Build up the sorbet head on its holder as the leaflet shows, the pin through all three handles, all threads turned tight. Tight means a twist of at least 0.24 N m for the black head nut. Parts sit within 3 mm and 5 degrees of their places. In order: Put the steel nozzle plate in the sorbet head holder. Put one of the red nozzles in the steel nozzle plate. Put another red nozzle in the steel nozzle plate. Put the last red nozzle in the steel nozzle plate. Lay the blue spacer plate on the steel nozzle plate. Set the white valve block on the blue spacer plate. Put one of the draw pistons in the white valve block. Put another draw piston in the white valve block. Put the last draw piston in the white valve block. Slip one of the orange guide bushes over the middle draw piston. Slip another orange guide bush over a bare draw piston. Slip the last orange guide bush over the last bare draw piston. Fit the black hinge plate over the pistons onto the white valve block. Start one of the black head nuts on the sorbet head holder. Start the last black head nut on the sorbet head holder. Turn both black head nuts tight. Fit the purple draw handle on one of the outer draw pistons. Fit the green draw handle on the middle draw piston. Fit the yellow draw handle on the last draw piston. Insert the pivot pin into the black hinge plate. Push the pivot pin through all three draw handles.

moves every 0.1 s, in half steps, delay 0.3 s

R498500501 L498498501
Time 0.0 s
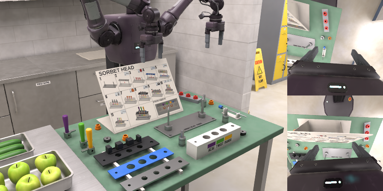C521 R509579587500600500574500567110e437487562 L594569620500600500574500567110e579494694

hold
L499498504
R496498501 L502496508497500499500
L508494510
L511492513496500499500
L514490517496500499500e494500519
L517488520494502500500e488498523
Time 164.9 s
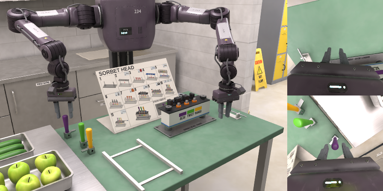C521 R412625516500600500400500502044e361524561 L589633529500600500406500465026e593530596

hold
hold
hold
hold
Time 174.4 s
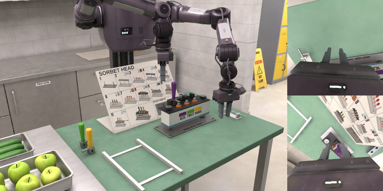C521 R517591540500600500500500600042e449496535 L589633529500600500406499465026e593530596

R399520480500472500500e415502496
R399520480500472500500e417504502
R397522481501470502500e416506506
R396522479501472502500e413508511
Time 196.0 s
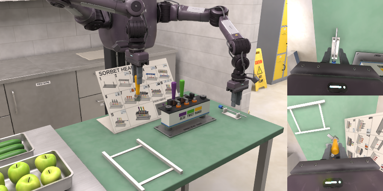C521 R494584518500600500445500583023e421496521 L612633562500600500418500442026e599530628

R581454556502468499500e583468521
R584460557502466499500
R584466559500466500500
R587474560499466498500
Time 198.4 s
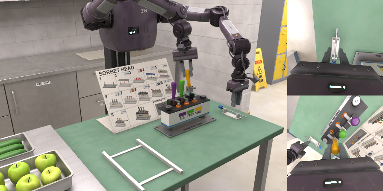C521 R550593558517599497403517518023e477492535 L612633562500600500418500442026e599530628

R498506501
R493504498
R491504497
R496506501496500506500
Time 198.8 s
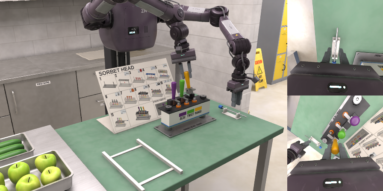C521 R550595559519598496404519518023e475493533 L613633562499600500418499442026e599530628

R504506505492500509500
R504504505494500508500
hold
hold
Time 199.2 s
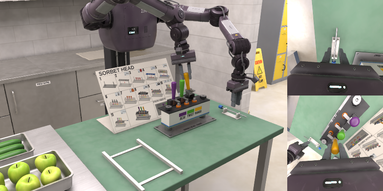C521 R550596558517598495403517517023e477494534 L612633562500600500418500442026e599530628

hold
hold
hold
R497498503
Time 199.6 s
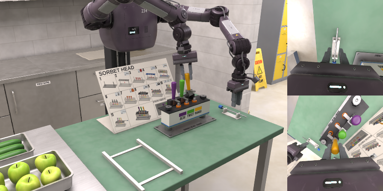C521 R551597559514599493403515517023e480494536 L613633562499600500418499442026e599530628

hold
R497498503
hold
hold
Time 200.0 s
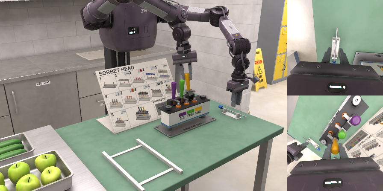C521 R551597559514599493403515517023e480494536 L612633562500600500418500442026e599530628

hold
R503510503494502506500
R508522506489502512500
R504520507492502509500
R499512504497500503500
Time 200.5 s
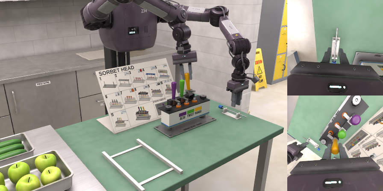C521 R551597559514599493403515517023e480494536 L612633562500600500418500442026e599530628

R495506504
R493504504502500499500
R497504499508500504500
R502502493513500508500
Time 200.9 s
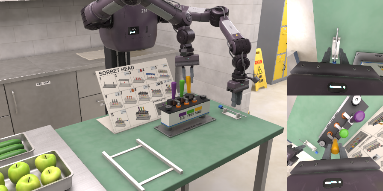C521 R552601560507599487402510517023e487496541 L613633562499600500418499442026e599530628

R505502490516500510500
R503504491513500508500
R501502496508500506500
R497500499
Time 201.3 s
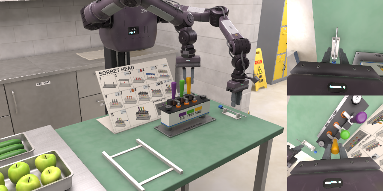C521 R553602559504600494402505518023e487498541 L612633562500600500418500442026e599530628

hold
hold
R496500501500500500512 L496514501
L494532502
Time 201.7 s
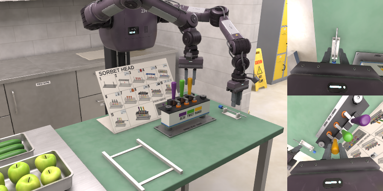C521 R553603558500600499402500518023e488499540 L612633562500600500418500442026e599530628

L495540504
L496536501
L496528501
L496518501499500498474
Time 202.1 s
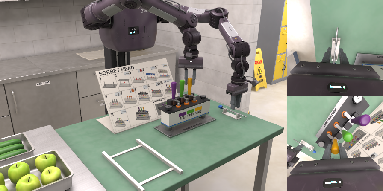C521 R553603558500600499402500518023e488499540 L612638562499600500418499442026e599532627

L496508501
L496500501
L496498501
hold
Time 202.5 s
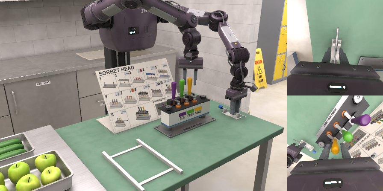C521 R553603558500600499402500518035e488500540 L612644563500600500418500442026e597536625

hold
R496494501 L496494501
R496476501 L496476501
R494454500 L494452502500504500500
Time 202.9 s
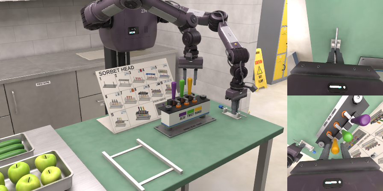C521 R553603558500600499402500518035e488500540 L612644563500600500418500442005e597536625

R483434493 L483432506500518500500
R466428486500500500525 L468420512500536500500
R438454472e446464476 L455420517500552500500
R413486459 L445426518502562499500
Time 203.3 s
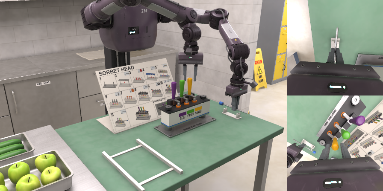C521 R553598558500600499402500518035e486497540 L612639562500600500417500444005e598533627

R402500452 L442430517502566499500
R402502452 L442436517503568501500
R403504454 L443448519503568501500
R405504455e414494475 L445462520500568500500e498470507
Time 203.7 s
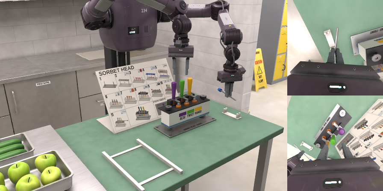C521 R541588552500600499402500518044e473489534 L603622566501600499403500477005e601523634

R405502455e412494482 L444482521500568500500
R404502456e409500486 L444500521501566502500
R403502454e408506490 L445522518501564502500
R404502451 L449536517500560500500
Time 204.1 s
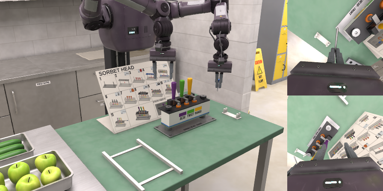C521 R518589539500600499402500518060e453488526 L589610569501600499407501536005e601515638

R405504453e401532492 L460538513500548500500
R405504453 L471534509500534500500
R403502454 L485520505500516500500
R405502455 L495504504500504500500
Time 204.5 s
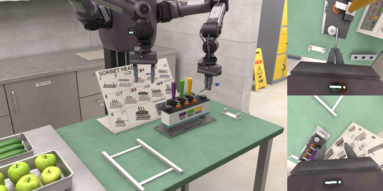C521 R499589530500600499402500518060e431489523 L579615573500600500430500572005e601515637

R409502458
R414502461501500502500
R433502467e448524521
R455500477
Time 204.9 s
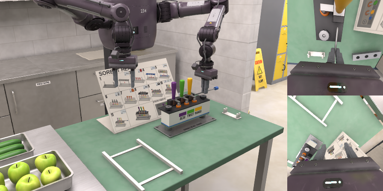C521 R476591518500600500402500518060e408497525 L575620574500600500442500582005e601517635

R477498488 L501500502
R493498498
hold
hold
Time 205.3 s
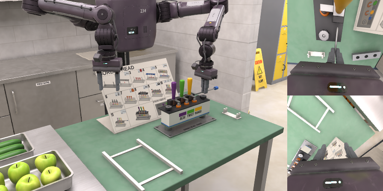C521 R463591511500600500402500518060e395504530 L575620574500600500442500582005e601517635

hold
hold
hold
R501498502
hold
